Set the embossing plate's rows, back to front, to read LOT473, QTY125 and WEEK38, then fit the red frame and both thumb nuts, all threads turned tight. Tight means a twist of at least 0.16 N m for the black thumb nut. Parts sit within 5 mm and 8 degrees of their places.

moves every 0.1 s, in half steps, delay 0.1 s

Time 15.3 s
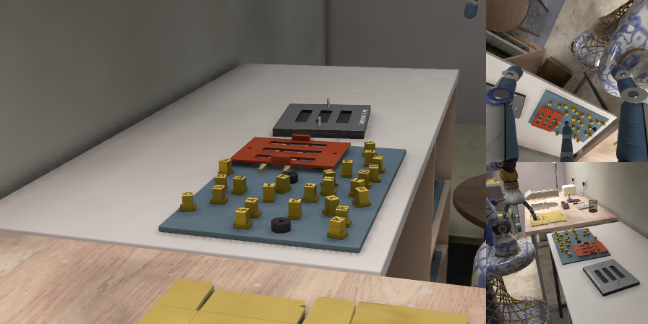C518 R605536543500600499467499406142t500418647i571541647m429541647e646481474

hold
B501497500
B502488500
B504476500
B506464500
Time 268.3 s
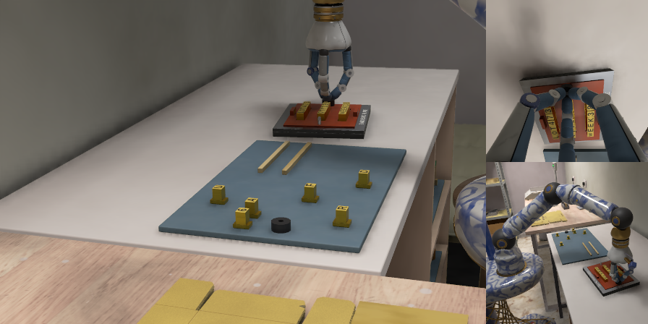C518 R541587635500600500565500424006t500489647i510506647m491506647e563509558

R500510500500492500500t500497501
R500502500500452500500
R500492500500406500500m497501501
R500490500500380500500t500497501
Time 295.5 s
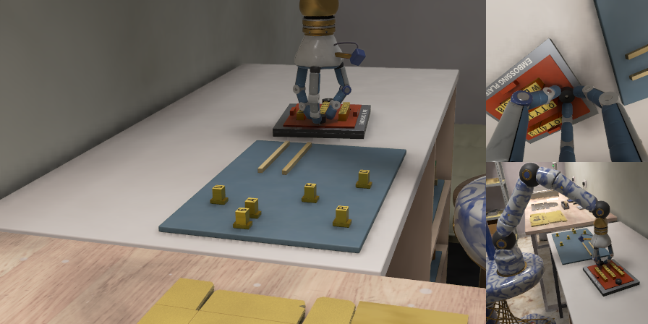C518 R533588599500600500405500469024t500480646i517511646m483510646e583488547

R500492500500436500500t500498500i503501500m498501500
R500496500500472500500t500498500m498501500
Rt500498500m498501500
hold
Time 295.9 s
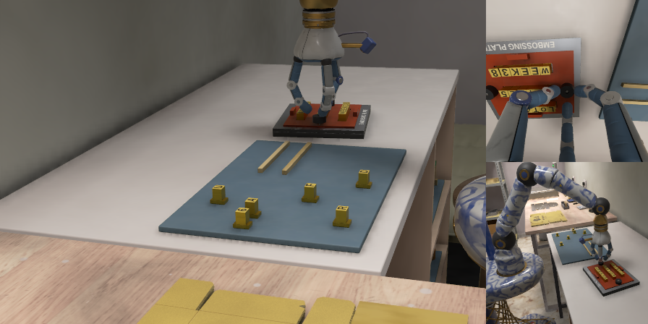C518 R533586599500600500429500429027t500479646i518511646m482511646e585487548

R501500498500494500500t500501500i498498500m502499500
R501500498500454500500t500507500i493496500m507496500
R500500500500410500500t500505500i497498500m503498500
R500500500500388500500t500508497i489494495m511493495
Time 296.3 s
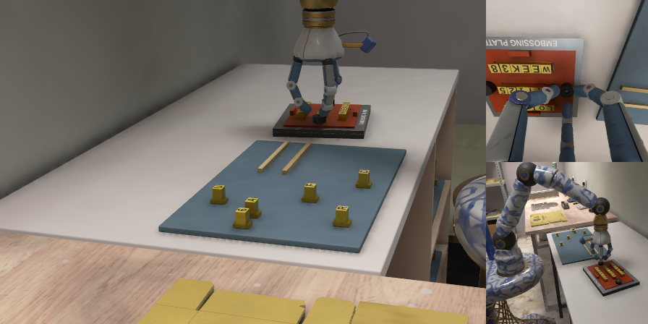C518 R533586599500600500439500421024t500480646i517510646m483511646e586487549

R500500500500382500500t500500501i499499500m501499500
R500500500500382500500t500502501i498498501m502498501
R500500500500386500500t500501502m500500503e510500510
R500500500500408500500t500504500i498499501m502499501
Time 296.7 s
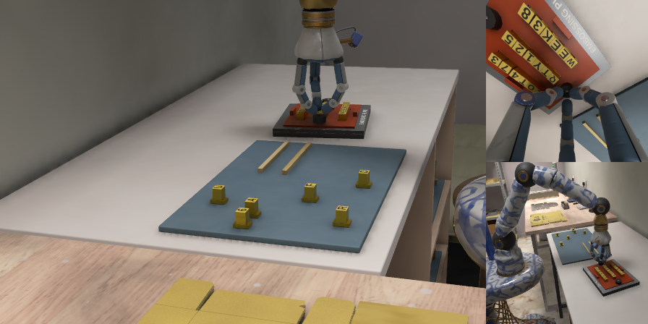C518 R533586599500600500516500401013t500484646i512507646m488507646e589487552

R500500500500430500500t500510495i487493493m513493493
R502500501500444500500t500522487i473485480m527485480
R500502500499448502500t500502499i496498498m504498498e528504533
R498500499499460502500t500502500i496498498m504498498e537506546
